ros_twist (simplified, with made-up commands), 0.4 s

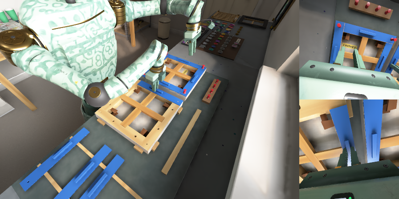R 459 86 65, 0 0 -100, 1 100 0, 11. L 523 367 163, 22 0 -98, -1 -100 0, 26. Base. Camera 720 -350 562, -36 54 -76, 82 57 1

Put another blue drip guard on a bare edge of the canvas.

right_twist: {linear: {x: -0.001, y: -0.001, z: 0.004}, angular: {x: 0.00, y: 0.00, z: 0.00}}
right_gripper: {position: 0.027}
left_twist: {linear: {x: 0.000, y: 0.000, z: 0.000}, angular: {x: 0.00, y: 0.00, z: 0.00}}
left_gripper: {position: 0.026}
cmd_vel: {linear: {x: 0.000, y: 0.000}, angular: {z: 0.000}}
